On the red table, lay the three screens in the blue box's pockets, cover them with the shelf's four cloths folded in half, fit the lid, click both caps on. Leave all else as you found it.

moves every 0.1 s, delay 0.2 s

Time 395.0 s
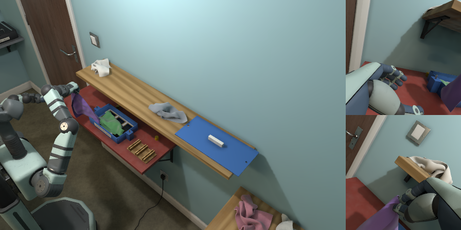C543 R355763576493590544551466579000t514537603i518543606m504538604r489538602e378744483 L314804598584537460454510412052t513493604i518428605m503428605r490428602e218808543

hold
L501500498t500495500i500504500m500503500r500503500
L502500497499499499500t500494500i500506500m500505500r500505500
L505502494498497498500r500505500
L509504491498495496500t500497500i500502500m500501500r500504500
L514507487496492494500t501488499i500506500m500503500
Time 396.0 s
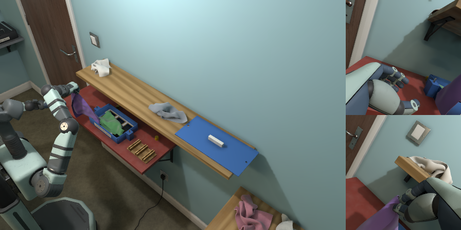C543 R355763576493590544551466579000t514537603i518543606m504538604r489538602e378744483 L321808592592525470468507406036t513483604i518435606m503433605r490434602e217814538

R500499499 L521510482494490492500t500505501
L519508485495492494500e507512502
L518505490497494496500
L517503494499497497500
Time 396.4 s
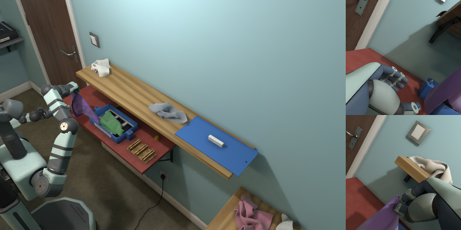C543 R355763576493590544551466579000t514537603i518543606m504538604r489538602e378744483 L331813585598511484484501401039t512487604i518435605m503435605r490434602e218819535

L517502495
L516501497
L515500498
L515500498
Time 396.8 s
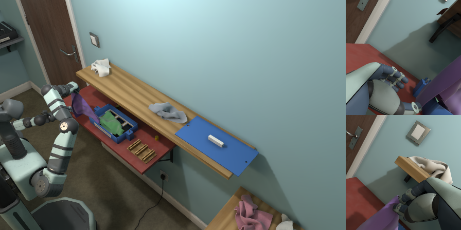C543 R355763576493590544551466579000t514537603i518543606m504538604r489538602e378744483 L339814583599507487487500401040t513487605i518434605m503435605r490434602e222822540

L514500497
L510500498
L507499498
L504499499
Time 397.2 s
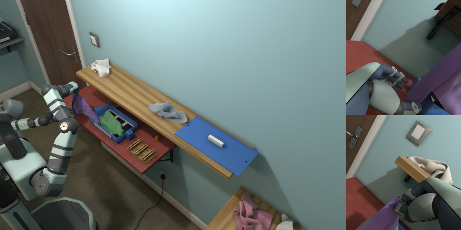C543 R355763576493590544551466579000t514537603i518543606m504538604r489538602e378744483 L345815582599507487487500401040t513487605i518434605m503435605r490434602e226820547

L502499499
hold
hold
L499499497
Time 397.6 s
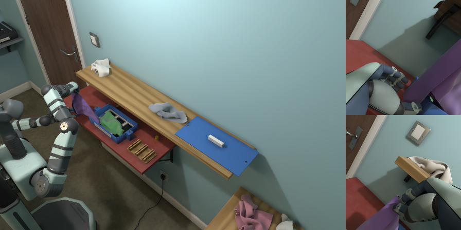C543 R355763576493590544551466579000t514537603i518543606m504538604r489538602e378744483 L347815582599507487487500401040t513487605i518434605m503435605r490434602e228820549

L499500496
L497500494
L495500492
L494500490500499500500
L494500490
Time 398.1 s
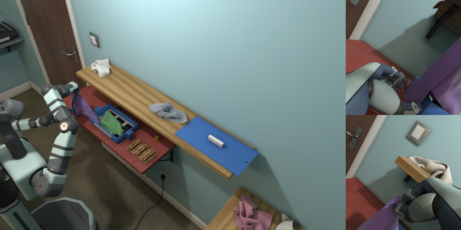C543 R355763576493590544551466579000t514537603i518543606m504538604r489538602e378744483 L346815581599507487487500401040t513487605i518434605m503435605r490434602e227820548

L496500493
L498500496
hold
hold
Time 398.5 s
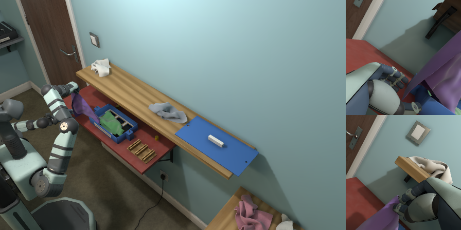C543 R355763576493590544551466579000t514537603i518543606m504538604r489538602e378744483 L344815578599507488488500401040t513487605i518434605m503435605r490434602e225821545

hold
hold
hold
hold
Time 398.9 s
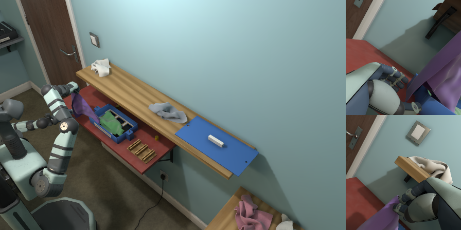C543 R355763576493590544551466579000t514537603i518543606m504538604r489538602e378744483 L343815578599507488488500401040t513487605i518434605m503435605r490434602e225821544

hold
hold
L501499499
L503499501
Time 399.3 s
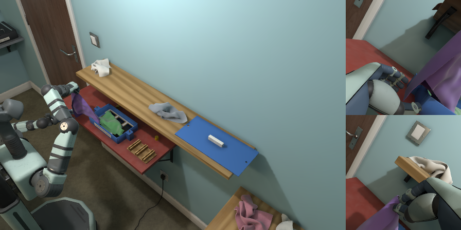C543 R355763576493590544551466579000t514537603i518543606m504538604r489538602e378744483 L343815578599507488488500401040t513487605i518434605m503435605r490434602e225821544

L505499503
L506499504
L506499504500501500500
L505499504
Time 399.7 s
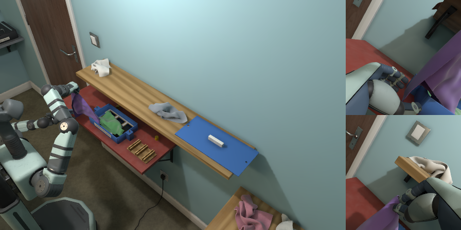C543 R355763576493590544551466579000t514537603i518543606m504538604r489538602e378744483 L345815578599507488488500401040t513487605i518434605m503435605r490434602e226821546

L505499503
L504499501
L502499500e503504501
hold
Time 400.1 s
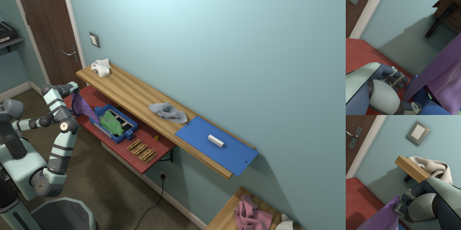C543 R355763576493590544551466579000t514537603i518543606m504538604r489538602e378744483 L347815581599507487487500401040t513487605i518434605m503435605r490434602e228820549

hold
hold
L500500499t500496500i500503500m500503500r500503500
Lt500494500i500505500m500505500r500505500
Lm500505500
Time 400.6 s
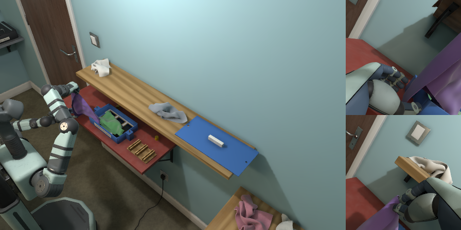C543 R355763576493590544551466579000t514537603i518543606m504538604r489538602e378744483 L348815581599507487487500401040t513487605i518434605m503435605r490434602e228821549

Lt500495500i500505500m500505500r500505500
Lt500495500i500505500m500505500r500505500
Lt500495500i500505500m500505500r500505500
Lt500495500i500505500m500505500r500505500
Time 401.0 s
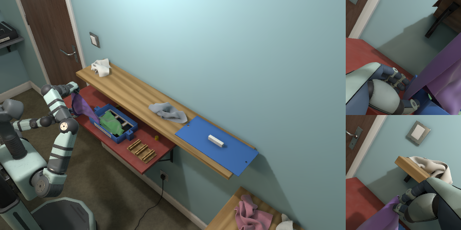C543 R355763576493590544551466579000t514537603i518543606m504538604r489538602e378744483 L348815581599507487487500401028t513481605i518440605m503441605r490440602e228821549

Lt500495500i500505500m500505500r500505500
Lt500495500i500505500m500505500r500505500
Lt500495500i500505500m500505500r500505500
Lt500494500i500505500m500505500r500505500
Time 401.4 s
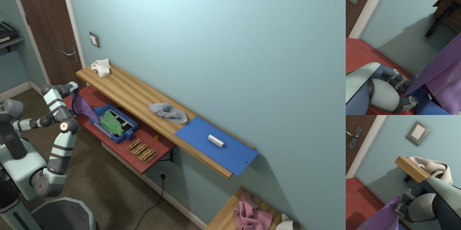C543 R355763576493590544551466579000t514537603i518543606m504538604r489538602e378744483 L348815581599507487487500401016t513475605i518447605m503447605r490446602e228821549

Lt500494500i500505500m500505500r500505500
Lt500494500i500506500m500505500r500505500
Lt500494500i500506500m500505500r500505500
Lt500494500i500506500m500506500r500505500
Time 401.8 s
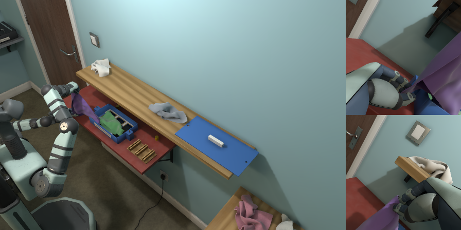C543 R355763576493590544551466579000t514537603i518543606m504538604r489538602e378744483 L348815581599507487487500401003t513468605i518452606m503453605r490452602e228821549

Lt500492499i500507498m500506499r500505500
Li499504499m500503499r500506500
Lt501479493i498511496m501507497
Lt503467486i497518492m501509496
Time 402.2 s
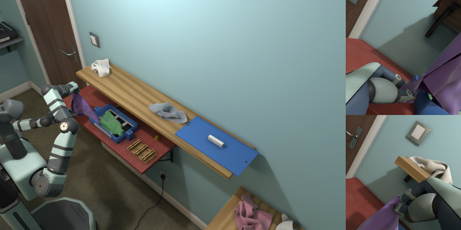C543 R355763576493590544551466579000t514537603i518543606m504538604r489538602e378744483 L348815581599507487487500401000t513468606i519457606m503458606r490458602e228821549

Lt505460478i497524488m501512493
hold
hold
L500498499
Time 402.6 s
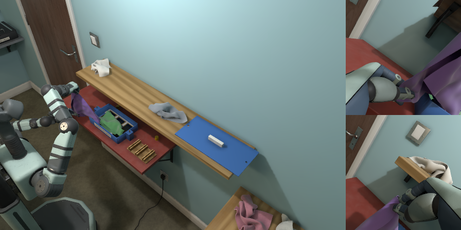C543 R354763576493590544551466579000t514537603i518543606m504538604r489538602e378744483 L347815581599507487487500401000t513465606i519456606m504461605r490462602e228821549

L499501500
Lt506464480m500510495
hold
hold
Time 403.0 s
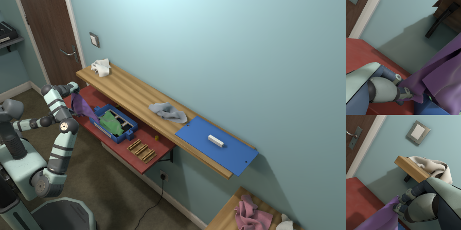C543 R355763576493590544551466579000t514537603i518543606m504538604r489538602e378744483 L347815581599507488488500401000t512462605i519457606m504460605r490462602e228821549

L500499499
hold
hold
hold
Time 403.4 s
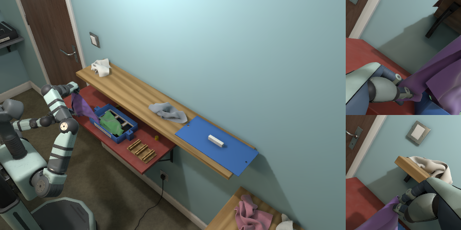C543 R355763576493590544551466579000t514537603i518543606m504538604r489538602e378744483 L347815581599507487487500401000t512462605i519456606m504459605r490462602e228821549

hold
L500499499
L499499499
hold
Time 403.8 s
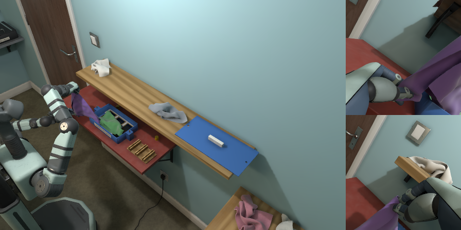C543 R355763576493590544551466579000t514537603i518543606m504538604r489538602e378744483 L347815581599507487487500401000t512462605i519456606m504459605r490462602e228821549

hold
L500499499
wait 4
L500500499
R500500498
Re501498501 Le500500498
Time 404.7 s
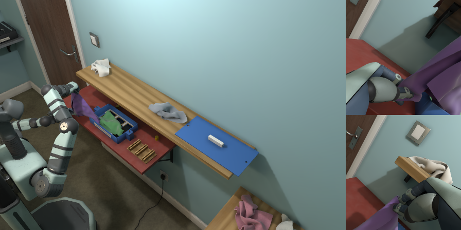C543 R355763576493590544551466579000t514537603i518543606m504538604r489538602e378744483 L347815582599507487487500401000t512462605i519456606m504459605r490462602e228821549

Re503496502 Le501499497
Re504496503 L500500499501500501500e501499496
Re504495503 Le501498495
Re505494503 Le501498494
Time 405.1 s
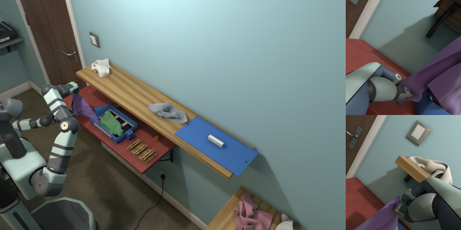C543 R355763576493590544551466579000t514537603i518543606m504538604r489538602e378743483 L347815582599507487487500401000t512462605i519456606m504459605r490462602e228820548

Re506493503 Le501497493
Re506492503 Le501496493
R500500498e506491504 L499500499e502495492
Re507490504 Le502494491
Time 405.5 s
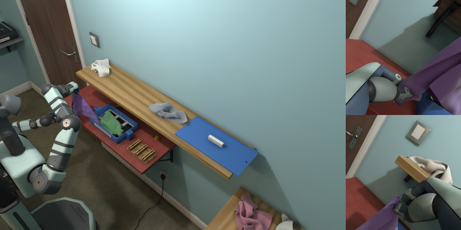C543 R355763576493590544551465579000t514537603i518543606m504538604r489538602e381740484 L347815582599508487487500401000t512462605i519457606m504459605r490462602e229819546

Re507490505 Le503492491
Re506490505 Le503492491
Re506489504 L500500499e503491492
Re505490504 Le503491492
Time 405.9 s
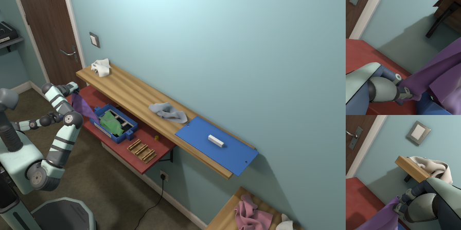C543 R355763576493590544551465579000t514537603i518543606m504538604r489538602e384736485 L347815582599508487487500401000t512462605i519457606m504459605r490462602e229817542

Re505490504 Le504491492
Re505490504 L500500499500499500500e504489493
Re505490504 Le504489493
Re504490504 Le504489493
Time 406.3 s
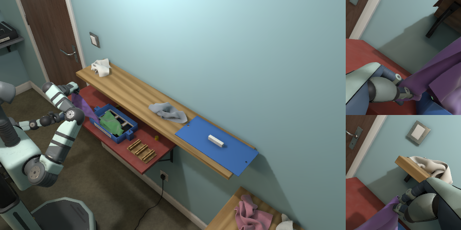C543 R355763576493590544551465579000t514537603i518543606m504538604r489538602e387731487 L347816582599508487487500401000t512462605i519457606m504459605r490462602e231813538

R500500498499499500500e504490504 L499499499e504488494
Re504490504 Le504488494
R500499498500500500500e503490504 Le505488494
Re503491504 Le505488495
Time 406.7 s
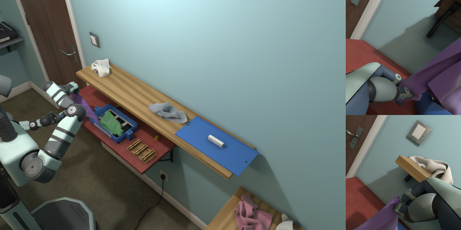C543 R355763576493590543551466579000t514537603i518543606m504538604r489538602e389726488 L347816582599508488488500401000t512462605i519457606m504459605r490462602e232807535

Re503491504 Le506488495
Re503491504 Le506488495
Re502492503 L500499499e505489496
Re501494502 Le504492497
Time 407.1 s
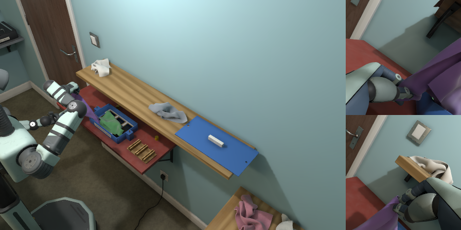C543 R355763576493590543551466579000t514537603i518543606m504538604r489538602e390722490 L347815582599507488488500401000t512462605i519457606m504459605r490462602e234802533

Re501495502 Le503494498
R500498499e501496502 Le503494499
Re501497501
R500498498
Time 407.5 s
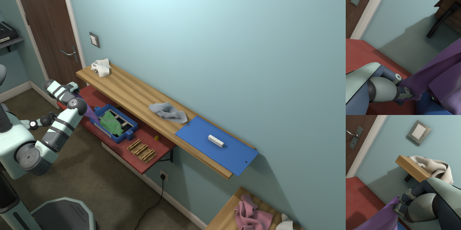C543 R355763576493590543551466579000t514537603i518543606m504538604r489538602e391719491 L347816582599507488488500401000t512462605i519457606m504459605r490462602e236798531

hold
R500498498
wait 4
Le500495506
Le499491512
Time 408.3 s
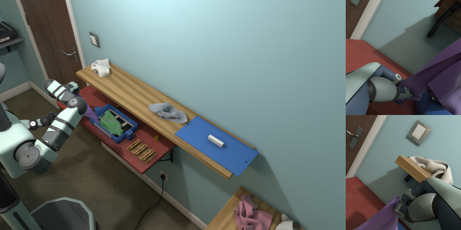C543 R355763576493590543551466579000t514537603i518543606m504538604r489538602e391718491 L347815582599507488488500401000t512462605i519457606m504459605r490462602e236797531

L499497500
R501499497 L495494502501502504500
R501499496e499495499 L490489505503504507500
R501500495501501499500e497492498 L489486505503505509500
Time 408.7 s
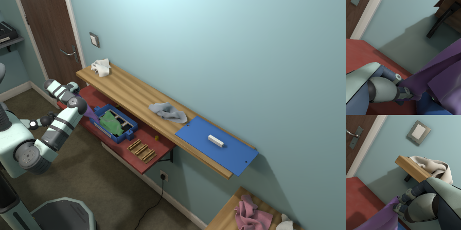C543 R355763576493590543551466579000t514537603i518543606m504538604r489538602e391718491 L347815582599508488488500401000t512462605i519457606m504459605r490462602e236794534

R501500495e496493499 L491485503503506509500
R501500496500501499500 L493486501503506509500
R503500495 L495486500503505510500
R507500492500501499500e502494496 L497486498503506510500
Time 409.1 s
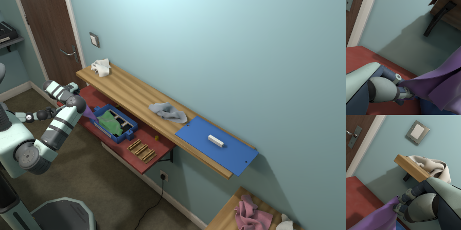C543 R355763575494590544551465578000t514537603i518543606m504538604r489538602e391715490 L342811584596520481480502402000t512462605i519457606m504459605r490462602e230783541

R510500488e504488492 L499487496503506510500
R511500486e507491491 L499487494504506510500
R511500487501501499500e508496492 L500488493504506510500
R512501487e506493492 L502489491503507510500
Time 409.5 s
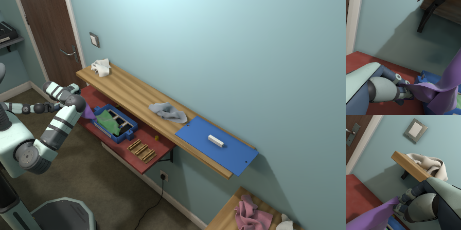C543 R358764572496590544552464578000t514537603i518543606m504538604r489538602e392712488 L341806584590535474472502404000t512462605i519457606m504459606r490462602e227769549

R511500487500501499500e504489491 L502490490503507510500
R511500487e506492491 L502490489504506510500
R511500487 L502491487504506510500
R512500487500501499500 L503493485504507511500e515458518
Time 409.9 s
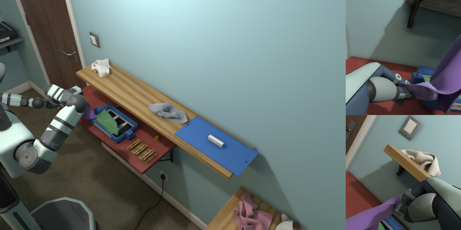C543 R363764567498589545552463577000t514537603i518543606m504538604r489538602e395708484 L341802581581550468462502407000t512462605i519457606m504459606r490462602e228755556

R511501487 L505494483504507511500e521457517
R511501487 L505496481504508510500e520464513
R511500487501501499500 L504497481505508510500
R510500487e504494491 L503498480505507510500
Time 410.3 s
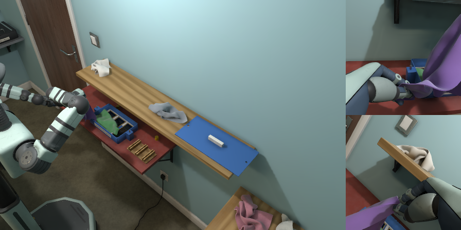C543 R368765562499590545553463576000t514537603i518543606m504538604r489538602e399707481 L342800575568564464453501412000t512462605i519457606m504459606r490462602e234739562

R511500487500501499500e502489489 L503498481504507510500
R511501488e504493490 L506495487505505507500
R512502489500501500500 L509492494507502503500
R513503490501501500500 L510491497507501501500
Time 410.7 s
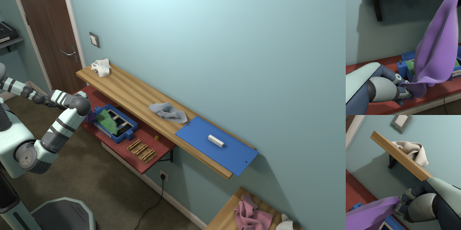C543 R373765557501589545553462575000t514537603i518543606m504538604r489538602e401704476 L343800567554575462444499417000t512461605i519457606m504459606r490462602e242727566

R513503490501501499500 L511490498507500500500
R512503489 L511490498508500500500
R511502489500501499500 L510490498508501501500
R512503489 L510490497507501501500
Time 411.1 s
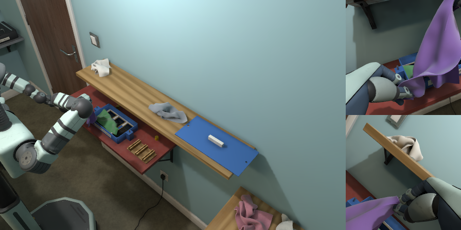C543 R378766553502589546554461574000t514537603i518543606m504538604r489538602e405704472 L347796566551581469442505419000t512462605i519457606m504458606r490462602e249720568

R512503489 L510491497507500500500
R512503489500501499500 L511491498507500500500
R512503490 L511490498507501501500
R512503490501501499500 L510490498507501501500
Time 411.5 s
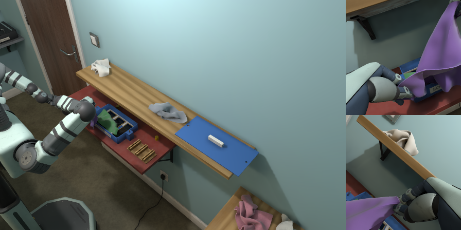C543 R384768549503589546554460574000t514537603i518543606m504538604r489538602e409705467 L351793566550584478441514420000t512462605i519457606m504458606r490462602e256715569

R512503489 L511490497508501501500
R512502489e511508488 L510491497508501501500
R513502489500501500500e512509487 L511491497507500500500
R512502490 L511491497507500501500
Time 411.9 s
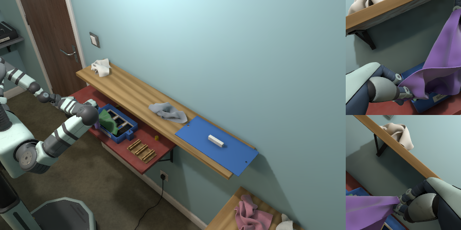C543 R389769545505588546555459573000t514537603i518543606m504538604r489538602e413706463 L356789566548587487440522423000t512461605i519457606m504458606r490462602e264709568

R512503490501501499500 L510491497507501501500
R512503489 L510491498507501501500
R511503489500501499500 L510490498507501500500
R512503490 L510490498508500500500
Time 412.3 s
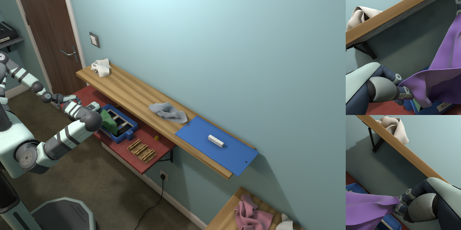C543 R395771541506588547555458572000t514537603i518543606m504538604r489538602e417709457 L361785566547588496439529426000t512461605i519457606m504458606r490462602e273703566

R512503490 L510491498508500501500
R512503490501501499500 L511491498507501501500
R511502490 L511491497507501501500
R511502490 L509492498508501501500
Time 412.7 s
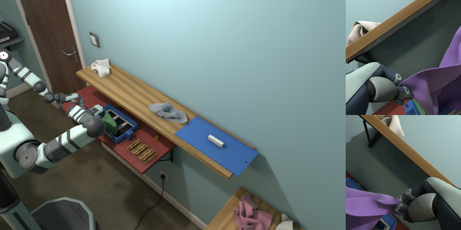C543 R400772537508588546556458572000t514537603i518543606m504538604r489538602e421712451 L365782566546589505438536430000t512461605i519457606m504458606r490462602e281697562

R510503490500501500500 L509492498507501500500
R506502494 L506494498504500500500
hold
hold
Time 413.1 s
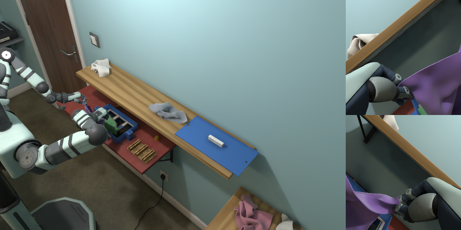C543 R406774533509588547556457570000t514537603i518543606m504538604r489538602e424715444 L370778566545588514437543436000t511461605i519457606m504458606r490462602e289693558

hold
hold
hold
hold
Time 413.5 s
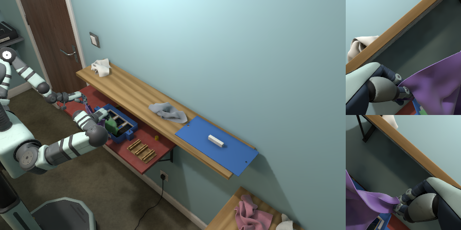C543 R406774533509588547556457570000t514537603i518543606m504538604r489538602e425715443 L371777566545588515437543436000t511461605i519457606m504458606r490462602e291692557

R498499499
hold
hold
R499499500
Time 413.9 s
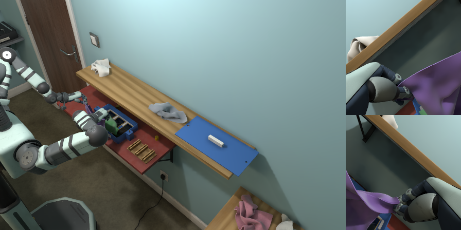C543 R406774533509588547556457570000t514537603i518543606m504538604r489538602e425715443 L371778566545588515437543436000t511461605i519457606m504458606r490462602e291692557

hold
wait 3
R500500500 L500500500
R502501501500500499500 L502501501
R504503502 L504502502
